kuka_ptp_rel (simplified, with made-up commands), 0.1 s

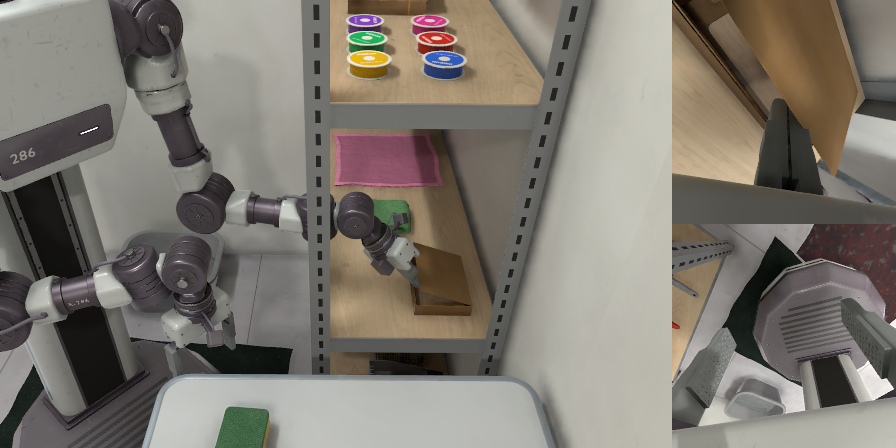R joints 6 -4 -54 99 11 -106 44, 308 68 29, 0 0 -100, 0 -100 0, 104. L joints 4 3 32 91 6 -57 49, 486 499 26, 50 39 -77, 86 -16 48, 0. Torso joints 650. Camera 963 -310 872, -53 60 -60, 74 67 1

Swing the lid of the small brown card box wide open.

L: PTP_REL {A1 1.77, A2 -1.79, A3 2.60, A4 -0.23, A5 1.53, A6 0.01, A7 4.70}
